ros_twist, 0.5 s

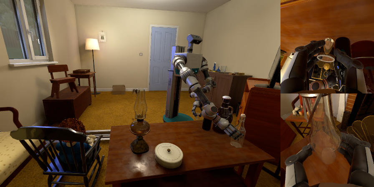R 754 -416 147, 83 32 -46, 36 -93 0, 65, tips 0 -44 145, 23 37 147, 0 40 147, -23 38 147. L 388 -269 105, 34 -45 -83, 70 71 -9, 34, tips 0 26 144, 23 -14 146, 0 -26 147, -23 -20 146. Base. Camera 915 -1456 652, -75 60 -28, 62 78 2

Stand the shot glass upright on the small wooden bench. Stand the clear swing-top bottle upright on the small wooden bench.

right_twist: {linear: {x: -0.010, y: 0.004, z: 0.194}, angular: {x: -0.01, y: 0.00, z: 0.01}}
right_gripper: {position: 0.050}
right_thumb: {thumb_x: 0.000, thumb_y: 0.000, thumb_z: 0.000}
right_index: {index_x: 0.000, index_y: 0.000, index_z: 0.000}
right_middle: {middle_x: 0.000, middle_y: 0.000, middle_z: 0.000}
right_ring: {ring_x: 0.000, ring_y: 0.000, ring_z: 0.000}
left_twist: {linear: {x: 0.017, y: 0.022, z: 0.231}, angular: {x: 0.00, y: 0.00, z: 0.00}}
left_gripper: {position: 0.019}
left_thumb: {thumb_x: 0.000, thumb_y: -0.007, thumb_z: -0.004}
left_index: {index_x: 0.000, index_y: 0.003, index_z: -0.001}
left_middle: {middle_x: 0.000, middle_y: 0.005, middle_z: -0.003}
left_ring: {ring_x: 0.000, ring_y: 0.003, ring_z: -0.002}
cmd_vel: {linear: {x: 0.000, y: 0.000}, angular: {z: 0.000}}
